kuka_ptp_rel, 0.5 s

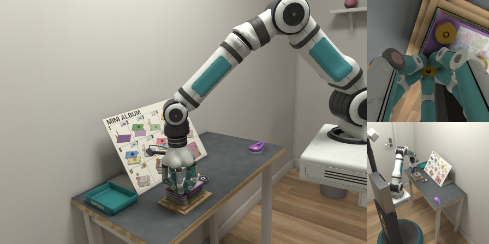R joints -41 34 99 0 47 168, 481 363 872, 0 0 -100, -61 -79 0, 17, tips 0 -15 146, 15 -5 147, 10 14 147, -10 14 146, -15 -5 146. Torso joints 630. Base. Camera -28 1002 1339, 58 -76 -29, -81 -58 -7

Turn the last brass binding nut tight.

PTP_REL {A1 0.05, A2 -0.05, A3 0.20, A4 0.03, A5 -0.43, A6 -8.74}
GRIP(19.1)
SET_thumb({thumb_x 0.0, thumb_y -7.5, thumb_z 3.7})
SET_index({index_x 10.4, index_y -3.0, index_z 4.8})
SET_middle({middle_x 8.1, middle_y 9.3, middle_z 5.9})
SET_ring({ring_x -7.3, ring_y 7.5, ring_z 5.1})
SET_little({little_x -9.6, little_y -3.9, little_z 5.0})
